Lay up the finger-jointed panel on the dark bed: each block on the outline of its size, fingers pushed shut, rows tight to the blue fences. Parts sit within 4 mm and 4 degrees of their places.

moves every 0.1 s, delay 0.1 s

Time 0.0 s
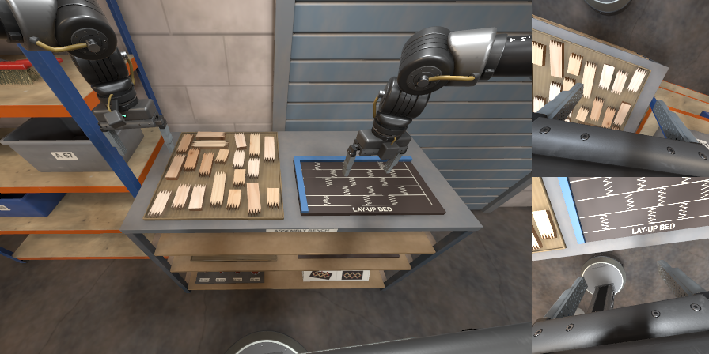C547 R571605351500600500599500510110e615518314 L424589355500600500401500490110e395506301 E494547

hold
R500503500 L500503500
R500510500e500510500 L500510500e500509500
R500518500e500518500 L500518500e500518500
R500522500e500522499 L500522500e500523500
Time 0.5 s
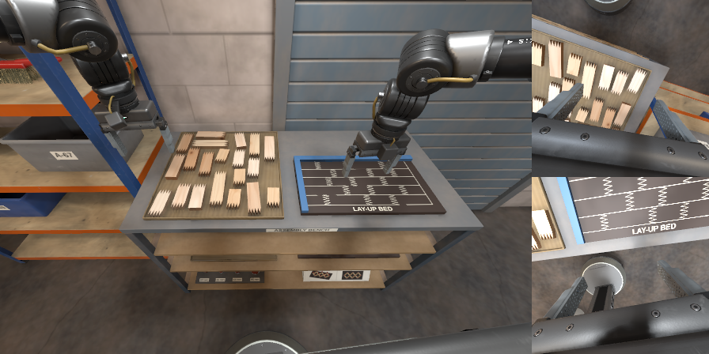C547 R571606352500600500599500510110e615517314 L424590356500600500401500490110e395505302 E494547

R500519500e500520499 L500519500e500521499
R500512500e500514499 L500513500e501514499
hold
hold
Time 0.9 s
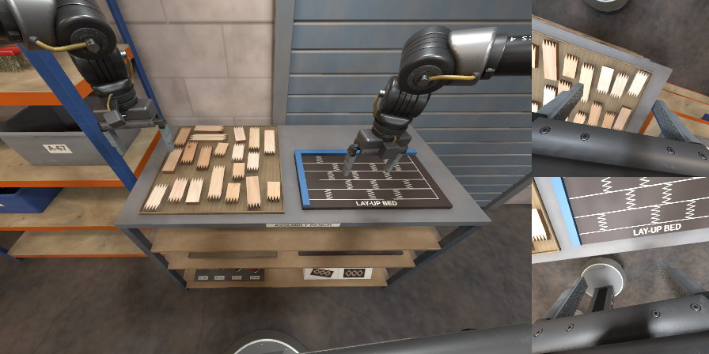C547 R571605351500600500599500510110e615517313 L424589355500600500401500490110e395505301 E494547

R500500499
hold
hold
L500500500
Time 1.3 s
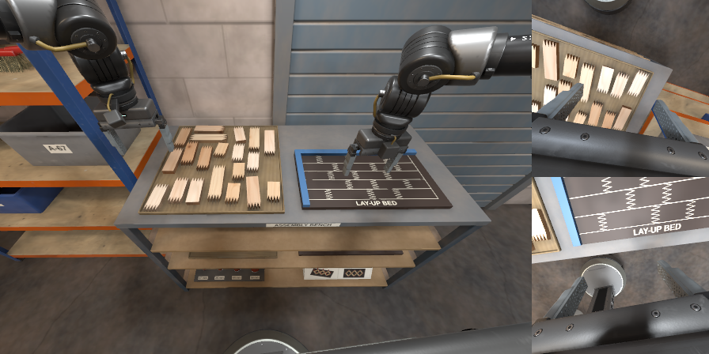C547 R571605351500600500599500510110e615518314 L424589356500600500400500490110e395506301 E494547

B501500496
B504500488
B508500478
B511500469
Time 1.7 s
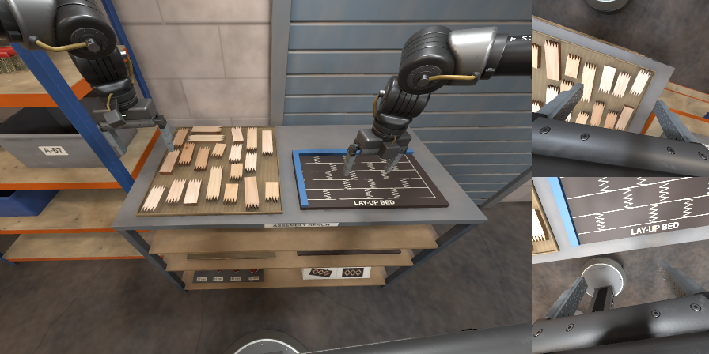C547 R571605352500600500599500510110e615518315 L424588356500600500401500490110e395506301 E494547

R502502501 L502501503 B514500460
L502500502 B517499451
L502500500 B519499443
R502500500 B521499438
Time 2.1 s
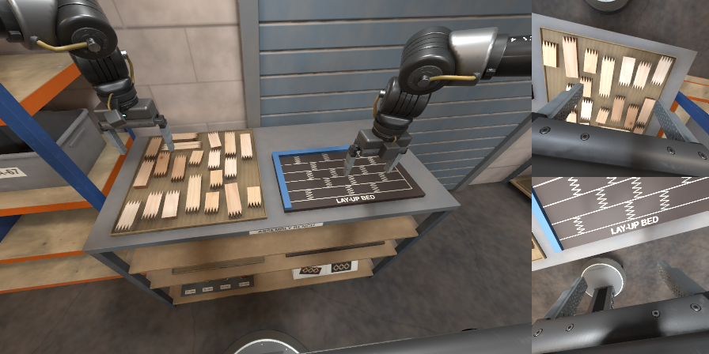C547 R571605351500600500600500510110e614518315 L424589356500600500400500490110e394506298 E494547

B524499433
B526498426
L501500501 B527498421
L502500501 B529498418
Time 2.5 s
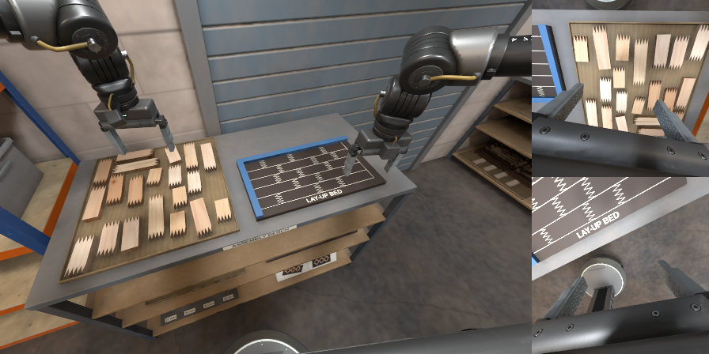C547 R571605351500600500599500510110e613518315 L424589356500600500401500490110e394506297 E494547

R502500499 B530498418
B529498415
B529497414
B529497416
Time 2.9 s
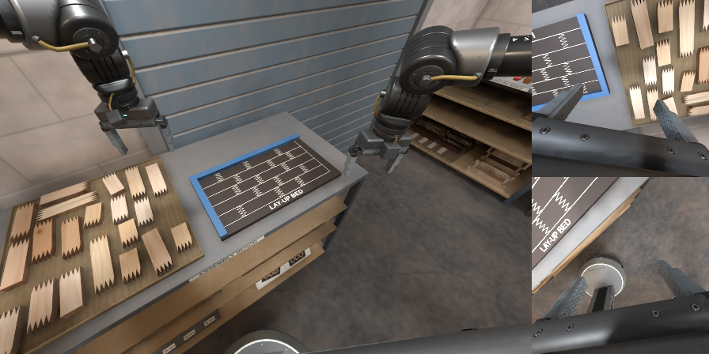C547 R571605351500600500600500510110e616518313 L424589356500600500400500490110e396506301 E494547

R501500499 B529497419
B527498425
B526498429
R499499499 B524498433
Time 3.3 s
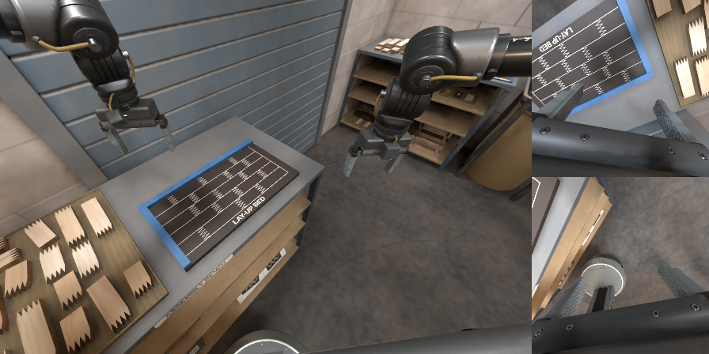C547 R571605351500600500599500510110e613518314 L424589356500600500400500490110e394506297 E494547

B522498437
L500499499 B519498445
B516499453
B513499461
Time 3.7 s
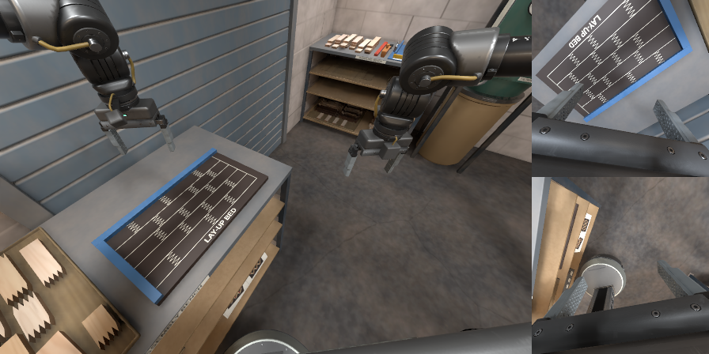C547 R571605351500600500599500510110e614518314 L424589356500600500400500490110e394506299 E494547

R498499499 L498499498 B511499469
B508499478
R498499500 L498500498 B504499488
hold
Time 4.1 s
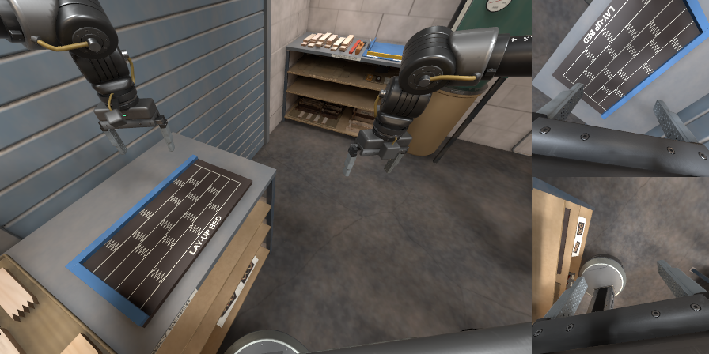C547 R571605351500600500599500510110e615518313 L424589356500600500401500490110e395506301 E494547

R498499499
hold
hold
L500500501
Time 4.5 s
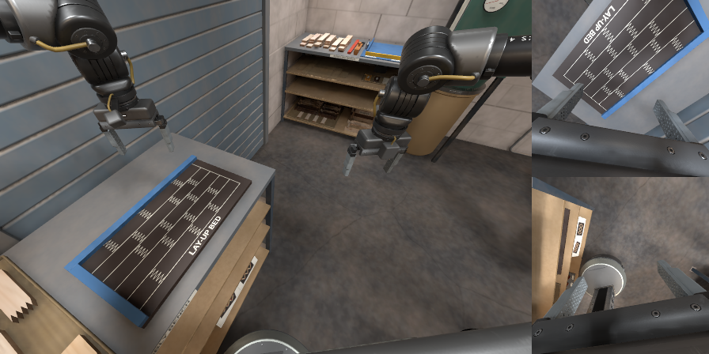C547 R571605352500600500599500510110e615518314 L424589355500600500401500490110e396506302 E494547

hold
hold
hold
B500500500 E501500
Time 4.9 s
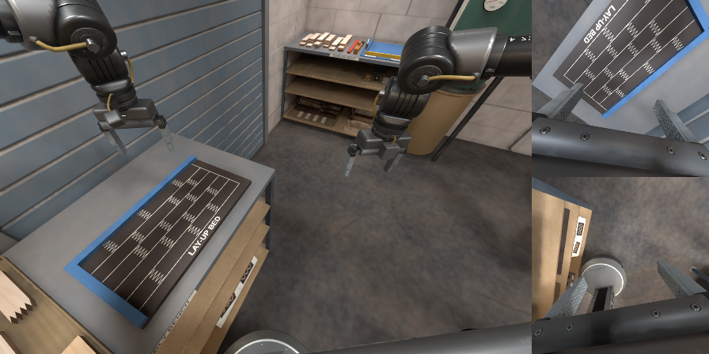C547 R571605351500600500599500510110e615518313 L424589355500600500401500490110e395506301 E494547

E516501
E545502
E578503
E603504
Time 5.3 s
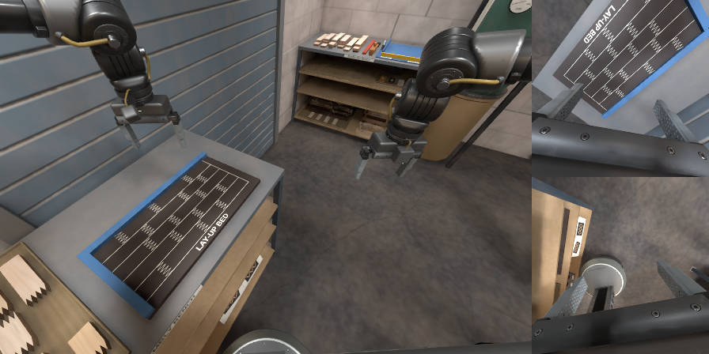C547 R582605344500600500600500501110e622518302 L436589362500600500400500499110e402506311 E499548

E611504
E598504
E567502
hold
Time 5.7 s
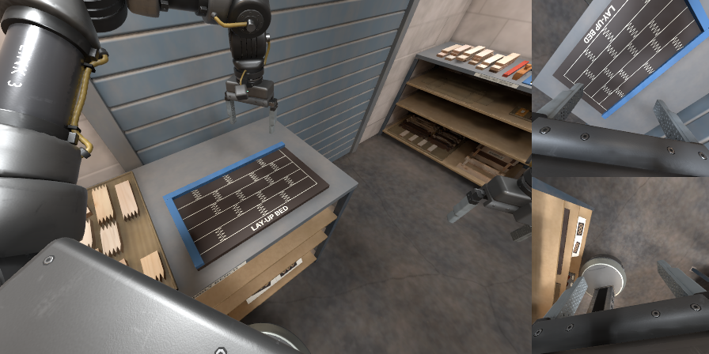C548 R622605299500600500591500459110e642517244 L497588377500600500409500541110e446505344 E524548

hold
hold
hold
hold
hold
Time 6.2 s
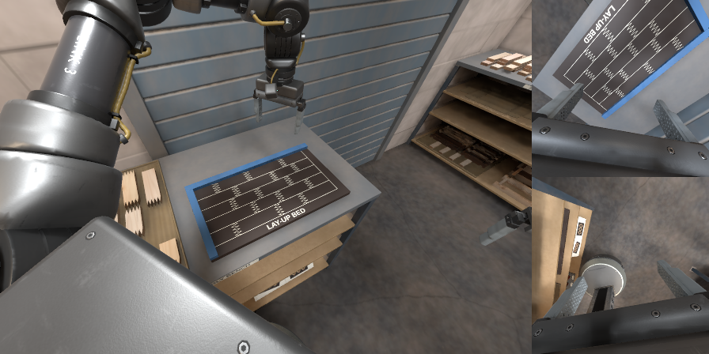C548 R627605289500600500587500451110e642517233 L509588377500600500413500549110e455505348 E529549

L495505498500503500460
L490510496500507500460
L483517494500512500460
L477522493500516500460
L473527491500518500472
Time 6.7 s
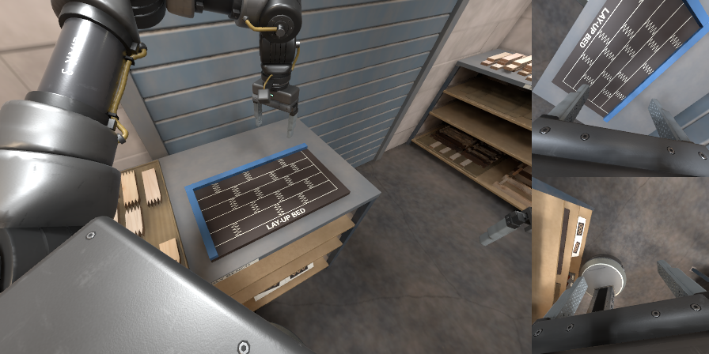C548 R627605289500600500587500451110e642517233 L506592375500600500417500556086e451507350 E529549

L472528490500519500500
L472529490500520500500
L472529490500521500500e471520507
L471529490500521500500
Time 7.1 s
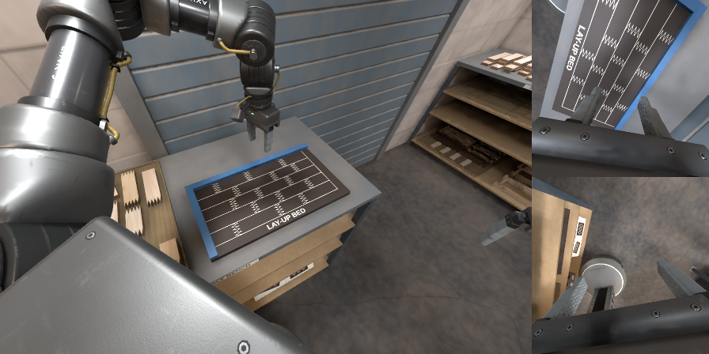C548 R627605289500600500587500451110e642517233 L496602372500600500433500574058e440512352 E529549

L471529490500520500500
L471528489500520500500e472523503
L471528487500520500500e469527503
L469526485500520499500e468522499
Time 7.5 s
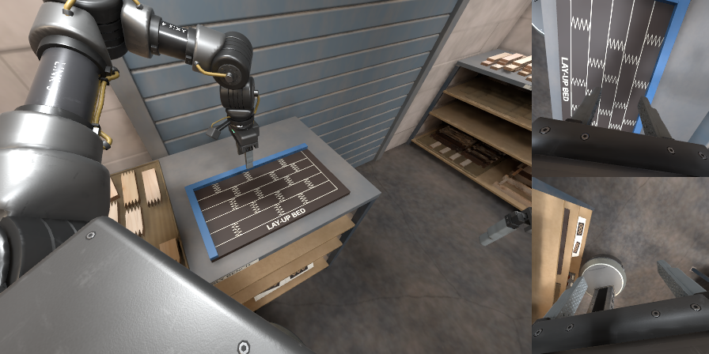C548 R627605289500600500587500451110e642517233 L483615368500600500460500592058e429520354 E529549

L467524482500520499500e466518496
L466522479500521499500e461524494
L465519476500520498500
L463518474500520498500
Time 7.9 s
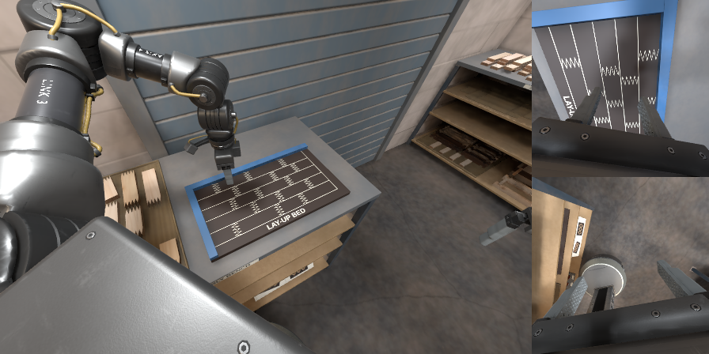C548 R627605289500600500587500451110e642517233 L470625361502600500488500599058e414530353 E529549

L462516472500520498500
L461515469500520498500
L461513467499520497500
L459512464499520497500
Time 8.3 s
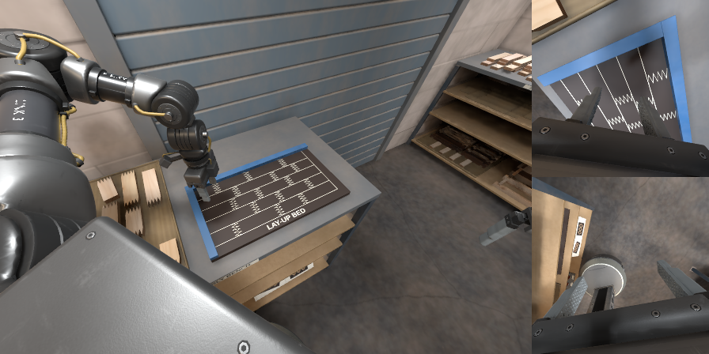C548 R627605289500600500587500451110e642517233 L455632350505600500516500599058e396538346 E529549

L458510462499520497500
L457509461498520497500
L458508460498519496500
L458507459498519496500
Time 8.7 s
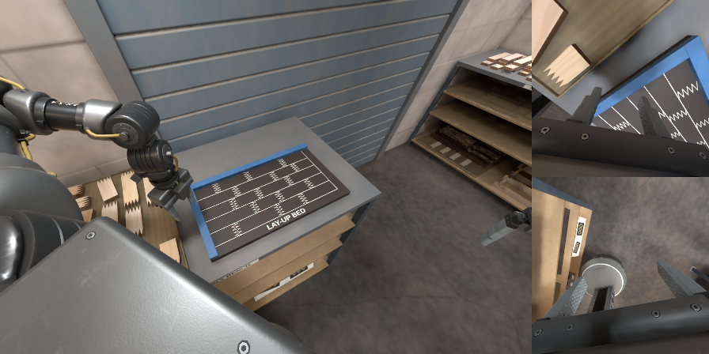C548 R627605289500600500587500451110e642517233 L438636335509600496543500590058e375548330 E529549

L458506458498519497500e460520435
L458505459497519497500e469508436
L456505458497519498500e474494436
Re500500500 L458505459497518497500e480484439
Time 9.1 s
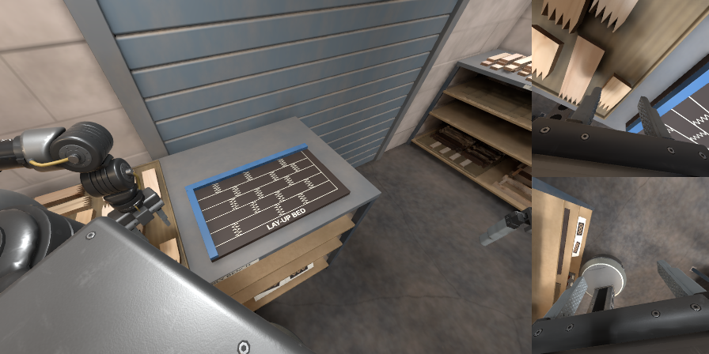C548 R627605289500600500587500451110e643517233 L423639320512599491563499577058e358557303 E529549

L458505459497518498500e487473446
L460505462497518498500e492467456
L464504466497517498500e496471464
L472503473497513499500e498480474
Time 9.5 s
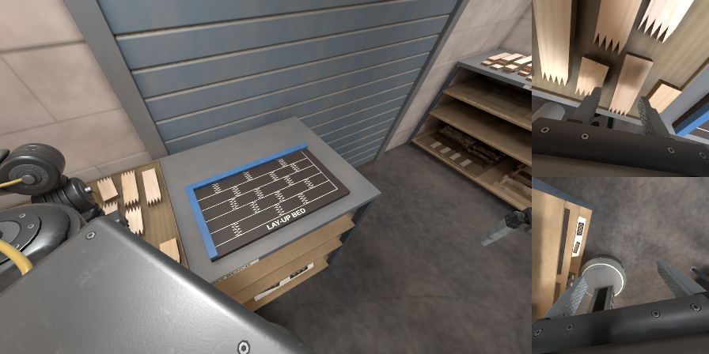C548 R627605289500600500587500451110e642517233 L403641302512598483582500557058e352548281 E529549

L481502482498509499500e499491481
L490502490
hold
hold
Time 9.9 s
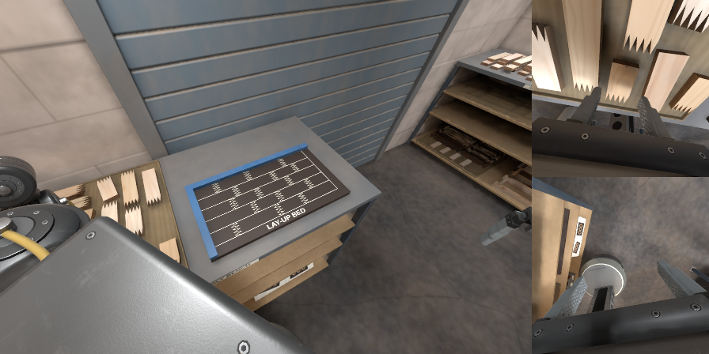C548 R627605289500600500587500451110e642517233 L395642294511597478589499545058e351542272 E529549

hold
hold
L501509499
L502519498
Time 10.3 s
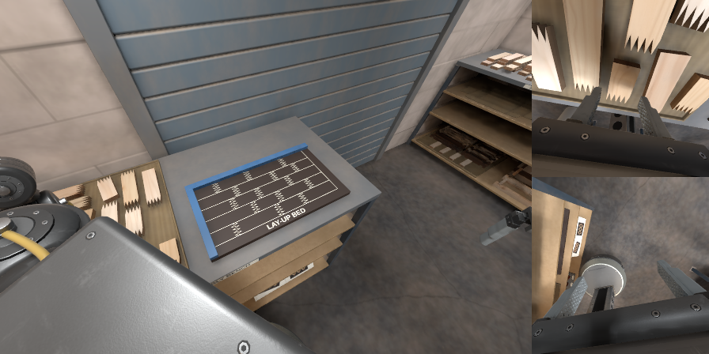C548 R627605289500600500587500451110e642517233 L394642293511597478589500545058e351542272 E529549

L503527498
L502528499
L501524500e500512511
L500518500e500511506
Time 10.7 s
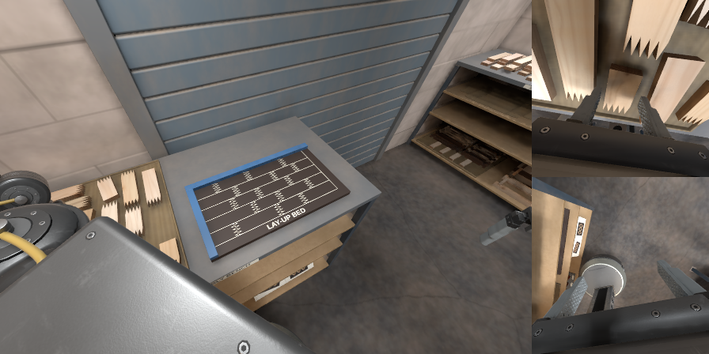C548 R627604289500600500587500451110e642517233 L395652293511597478589500545058e351546277 E529549

L500509499e500506502
L500503499e500502501
Le500498501
L500500500500500501475
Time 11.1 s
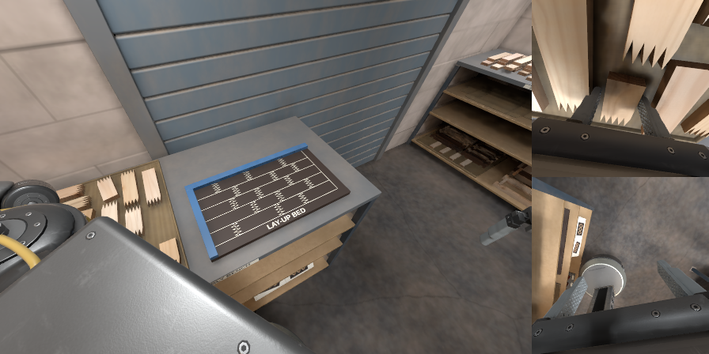C548 R627604289500600500587500451110e642517233 L395656293511597478589500545058e351549279 E529549

L500500500
L500500500500500500500
hold
L500498500
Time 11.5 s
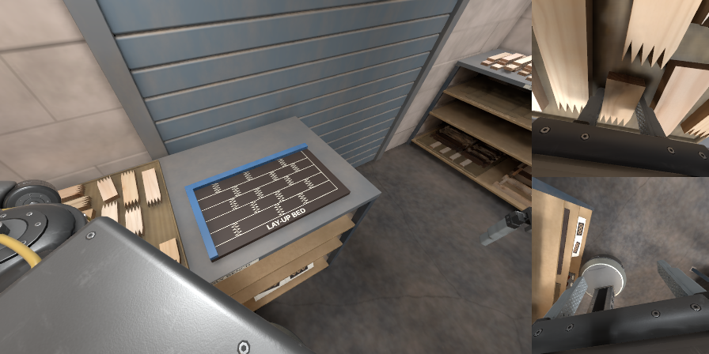C548 R627605289500600500587500451110e642517233 L395657293511597478589500545047e352549280 E529549

L500489500
L500479500
L500471499
L500469499e499487483
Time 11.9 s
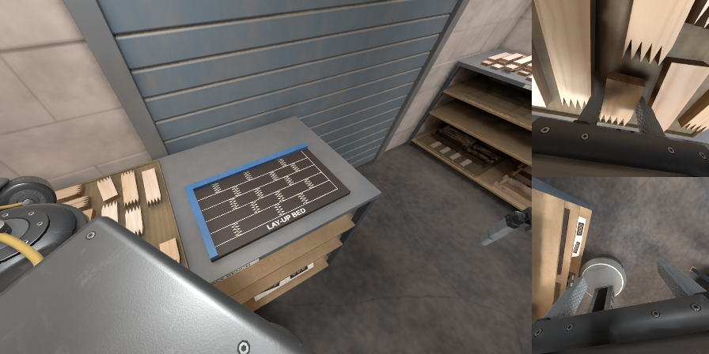C548 R627605289500600500587500451110e642517233 L395654293511597478589500545047e351547277 E529549

L500479499
hold
L500499500
hold
